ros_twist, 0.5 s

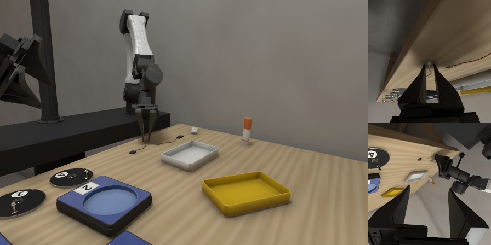R 227 -134 181, 28 79 -54, -56 59 58, 75. L 286 153 14, 37 -41 -84, 74 67 0, 16. Camera 817 -377 269, -56 79 -25, 81 59 5

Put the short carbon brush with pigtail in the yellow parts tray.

right_twist: {linear: {x: 0.000, y: 0.000, z: 0.000}, angular: {x: 0.00, y: 0.00, z: 0.00}}
right_gripper: {position: 0.075}
left_twist: {linear: {x: -0.008, y: 0.005, z: 0.013}, angular: {x: 0.00, y: 0.00, z: 0.00}}
left_gripper: {position: 0.020}
